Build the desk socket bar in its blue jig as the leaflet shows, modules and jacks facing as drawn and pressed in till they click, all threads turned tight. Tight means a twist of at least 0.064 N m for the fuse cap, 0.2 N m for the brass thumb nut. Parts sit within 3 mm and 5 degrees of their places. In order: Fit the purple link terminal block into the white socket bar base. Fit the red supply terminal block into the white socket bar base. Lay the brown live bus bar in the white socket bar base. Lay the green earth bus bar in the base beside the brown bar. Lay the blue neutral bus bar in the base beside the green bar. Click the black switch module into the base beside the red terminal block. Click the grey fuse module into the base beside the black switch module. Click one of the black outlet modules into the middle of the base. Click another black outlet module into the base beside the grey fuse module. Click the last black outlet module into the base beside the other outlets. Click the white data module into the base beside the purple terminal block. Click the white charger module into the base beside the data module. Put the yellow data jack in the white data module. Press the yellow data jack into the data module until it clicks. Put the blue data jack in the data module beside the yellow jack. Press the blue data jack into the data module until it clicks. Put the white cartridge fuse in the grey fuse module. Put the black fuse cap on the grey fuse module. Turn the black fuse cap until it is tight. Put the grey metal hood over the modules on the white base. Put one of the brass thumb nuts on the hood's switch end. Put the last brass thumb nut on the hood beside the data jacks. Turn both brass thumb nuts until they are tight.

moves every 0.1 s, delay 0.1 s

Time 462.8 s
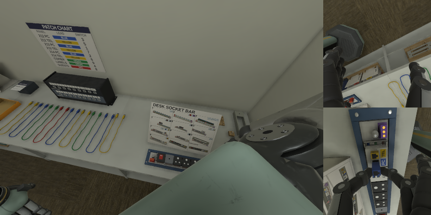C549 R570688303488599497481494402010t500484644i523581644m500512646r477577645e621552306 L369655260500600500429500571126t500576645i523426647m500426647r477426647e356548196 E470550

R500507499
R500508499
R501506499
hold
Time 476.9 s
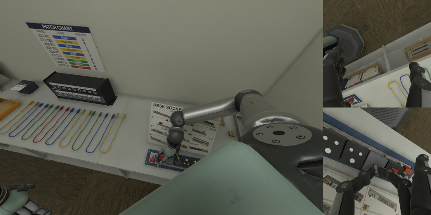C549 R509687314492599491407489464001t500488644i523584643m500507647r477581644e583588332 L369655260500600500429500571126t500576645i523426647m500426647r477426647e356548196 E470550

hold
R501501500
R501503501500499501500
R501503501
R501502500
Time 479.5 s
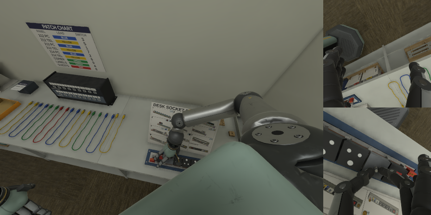C549 R509691314491599491408489463013t500482644i523590639m500514646r477589640e583590331 L369655260500600500429500571126t500576645i523426647m500426647r477426647e356548196 E470550

Rt500498500i500511492r500513491
Rt500498501i500509493m500503501r500510492
R501493499t500495500i500508494m500506500r500508494
R501482499t500491500i500506495m500509500
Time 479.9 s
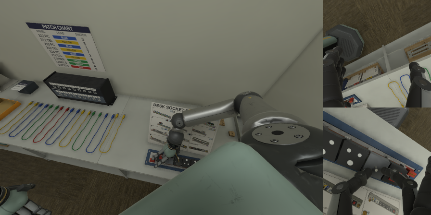C549 R509689314491599491408489463021t500479645i523601631m500518647r477601631e583590331 L369655260500600500429500571126t500576645i523426647m500426647r477426647e356548196 E470550

R512476498500497500500t500489500m500511500r500503498e509484504
R529478496500491499500t500488500m500512500r500501499
R545484495500486499500t500490500m500510500
R556493494501483500500t500494500
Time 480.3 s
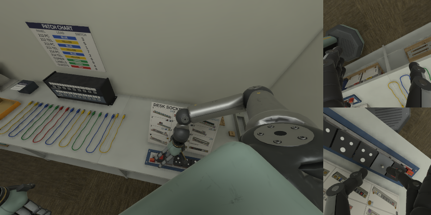C549 R523681313494599491414490450045t500467645i523602629m500530647r477601631e592581330 L370655260500600500429500571126t500576645i523426647m500426647r477426647e357548196 E470550

R562498492501481500500r500502498
R564499492501480500500r500503497
R562498493500480500500
R562498492500480500500
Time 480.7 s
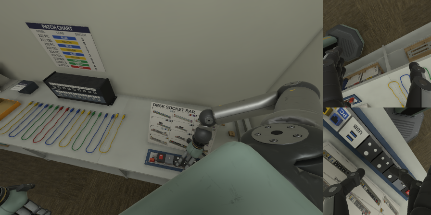C549 R546680310496599490430490429049t500466645i523602629m500532647r477600631e611566318 L369654260500600500429500571126t500576645i523426647m500426647r477426647e356548196 E470550

R562499494501479501500
R562499496501479501500
R562500503501478500500
R560501513502477500500
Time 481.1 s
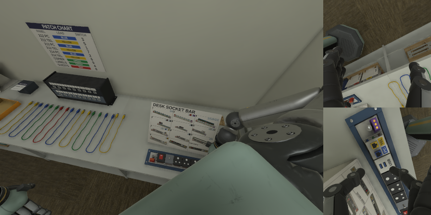C549 R573680309499600490456491411049t500466645i523602629m500532647r477600631e621550306 L369654260500600500429500571126t500576645i523426647m500426647r477426647e356548196 E470550

R555502524501476501500
R551503534501475501500
R544504541501476501500
R541505545501477500500
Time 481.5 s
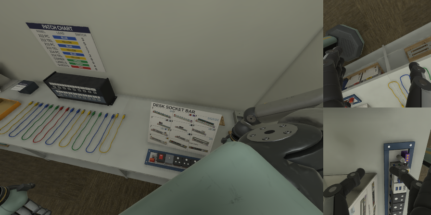C549 R596682323501600492491492401049t500466645i523602629m500532647r477600631e622544303 L369655260500600500429500571126t500576645i523426647m500426647r477426647e356548196 E470550

R535506550501476500500
R526507553501475501500
R512509557502474501500
R496511558502474501500
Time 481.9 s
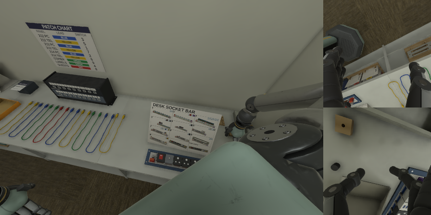C549 R607686349502600494533494406049t500466645i523602629m500532647r477600631e619552309 L369654260500600500429500571126t500576645i523426647m500426647r477426647e355548196 E470550

R484511555501476500500
R479511550501479500500e475533528
R482512537501484500500
R489514521501491500500
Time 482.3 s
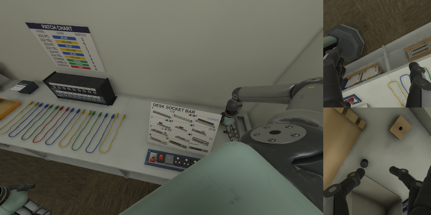C549 R600692368503600495558494418049t500466645i523602629m500532647r477600631e610565319 L369655260500600500429500571126t500576645i523426647m500426647r477426647e356548196 E470550

R495513506
R499505500501499499500
hold
R500499499
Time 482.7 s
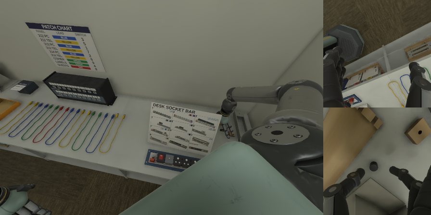C549 R599694369503600496559495419049t500466645i523602629m500532647r477600631e608569321 L369655260500600500429500571126t500576645i523426647m500426647r477426647e356548196 E470550

Rr500502498
R497502499t500504500m500496500
R494507499500500501500t500505500m500495500
R493511499m500495500
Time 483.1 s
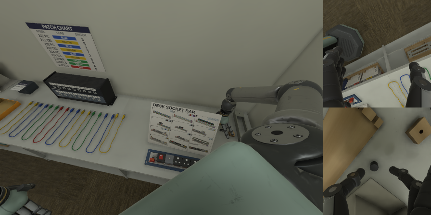C549 R598696369503600496559495419045t500468645i523602629m500530647r477600632e607570321 L369655260500600500429500571126t500576645i523426647m500426647r477426647e356548196 E470550

R496513498t500505500m500495500r500503497
R498513498t500505500m500495500
R499512499t500505500m500495500
R499508499t500505500m500495500
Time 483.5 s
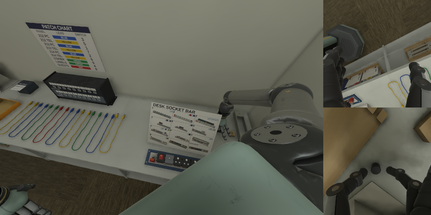C549 R597702369503600495559495419034t500473645i523602629m500525647r477599632e604574323 L369655260500600500429500571126t500576645i523426647m500426647r477426647e356548196 E470550

R500503499t500505500m500495500
Rt500505500m500495500
Rt500504500m500495500
Rt500504500m500495500
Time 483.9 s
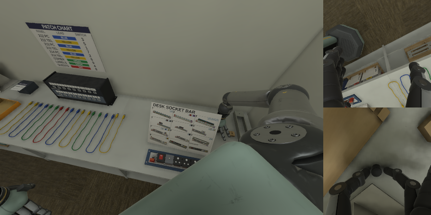C549 R597703369503600496559495419023t500478645i523602629m500519647r477599632e604575323 L369655260500600500429500571126t500576645i523426647m500426647r477426647e356548196 E470550

Rt500504500m500495500
Rt500504500m500495500
Rt500503499m500494498
Rt500511496i500497502m500482492r500501499
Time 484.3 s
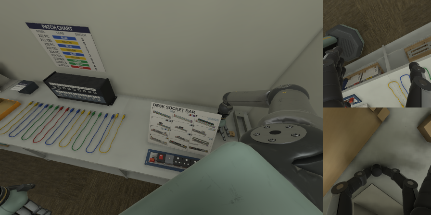C549 R597703369503600496559495419018t500480645i523602629m500516647r477599632e604575323 L369655260500600500429500571126t500576645i523426647m500426647r477426647e356548196 E470550

Rt500518492i500494505m500472485r500498502
Rt500520491i500493506m500470484r500495504
Rt500521491i500494505r500494505
Ri500494505r500494504
